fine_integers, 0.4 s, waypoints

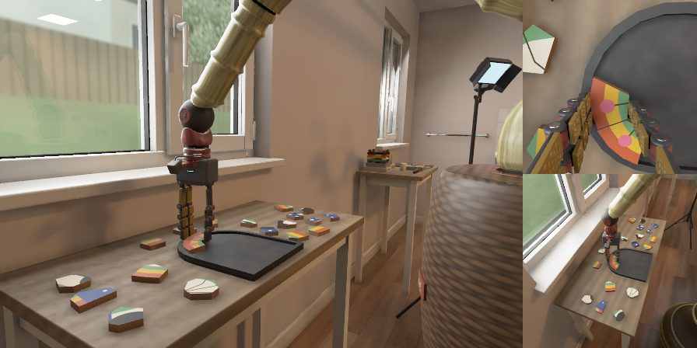R 685 -169 38, 0 -1 -100, -99 11 0, 45. Camera 296 576 289, 29 -95 -13, -96 -30 2
68482,-16917,3751,20932,-23405,93,4510

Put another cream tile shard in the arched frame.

68538,-16908,3673,20933,-23409,82,6008
